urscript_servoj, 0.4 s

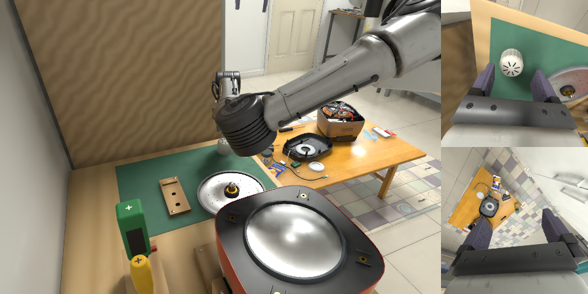R joints 102 65 -84 110 101 -98 134, 473 -339 412, 6 7 -100, 100 6 7, 94. L joints 59 24 -84 99 61 -87 116, 461 58 77, 0 1 -100, -66 75 1, 68. Torso joints 406. Base. Camera 257 856 558, 23 -80 -55, -96 -27 -1
servoj([1.7723, 1.1298, -1.4721, 1.9213, 1.7548, -1.7106, 2.3302]) # right
rq_move(0) # right
servoj([1.0285, 0.4276, -1.4719, 1.7283, 1.0615, -1.5264, 2.0170]) # left
rq_move(70) # left
set_torso([0.406])
set_base([0.000, 0.000, 0.0000])

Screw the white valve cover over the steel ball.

servoj([1.0251, 0.4096, -1.4633, 1.7091, 1.0638, -1.5251, 2.0309]) # left
set_base([0.000, 0.000, 0.0002])
